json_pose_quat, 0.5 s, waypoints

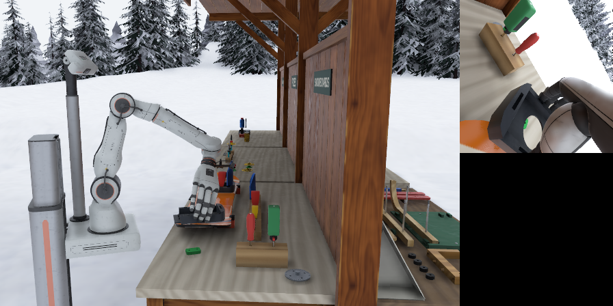R 437 -170 146, -30 3 -95, -11 -99 0, 126, tips 22 -4 177, 30 146 178, 5 141 178, -18 141 173, -40 139 150. Base. Camera 46 -1780 677, 30 94 -17, 95 -30 0
{"arm": {"position": [0.437, -0.170, 0.146], "rotation": [0.008, -0.987, 0.056, 0.152], "gripper": 0.126, "thumb": [0.022, -0.004, 0.177], "index": [0.030, 0.146, 0.178], "middle": [0.005, 0.141, 0.178], "ring": [-0.018, 0.141, 0.173], "little": [-0.040, 0.139, 0.150]}, "base": [0.000, 0.000, 0.000]}

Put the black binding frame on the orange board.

{"arm": {"position": [0.479, -0.051, 0.145], "rotation": [0.023, -0.982, 0.103, 0.158], "gripper": 0.112, "thumb": [0.022, 0.015, 0.179], "index": [0.029, 0.135, 0.181], "middle": [0.006, 0.135, 0.178], "ring": [-0.018, 0.139, 0.173]}}
